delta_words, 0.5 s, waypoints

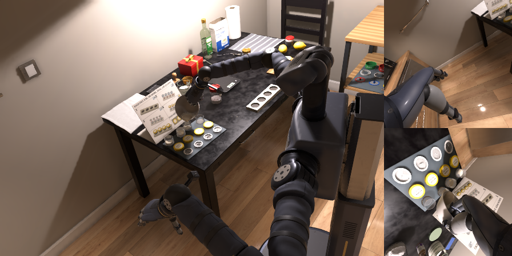R -122 975 1474, -4 71 70, -69 49 -53, 0, tips 15 39 124, 21 55 125, 4 50 125, -12 49 122, -27 52 109. L -217 846 621, 0 100 0, 85 0 -53, 96, tips 15 12 123, 21 -106 124, 4 -106 125, -13 -107 122, -28 -104 102. Base. Camera 1875, -9 61 78, 99 15 0

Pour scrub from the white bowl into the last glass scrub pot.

R up 1 tipaway 0 open 1t496525488i499487494m500494497r501498499l500496498 L right 0 B500500500
